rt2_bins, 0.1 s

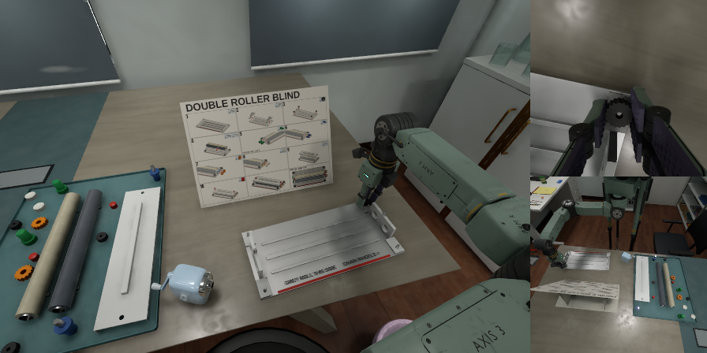R 722 -272 780, 0 0 -100, 53 -85 0, 22. Base. Head 2 45. Camera 238 3 1346, 71 2 -70, 3 -100 0

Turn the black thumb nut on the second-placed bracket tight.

0 128 128 128 128 128 91 175 128 128 128 128 128
